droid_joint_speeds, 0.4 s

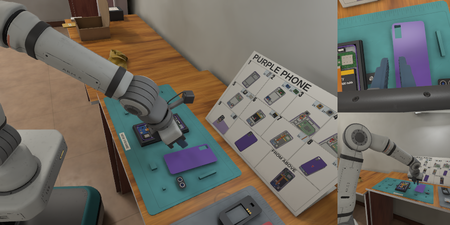R joints 10 11 108 26 35 -45, 623 -44 55, 51 16 -84, 29 -96 -1, 17. Torso joints 280. Base. Camera 529 -441 513, 9 75 -66, 100 -7 6

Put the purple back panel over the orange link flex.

[0.10, 0.14, -0.10, 0.07, -0.02, -0.11, 0.32, 0.000, 0.000, 0.000, 0.000]
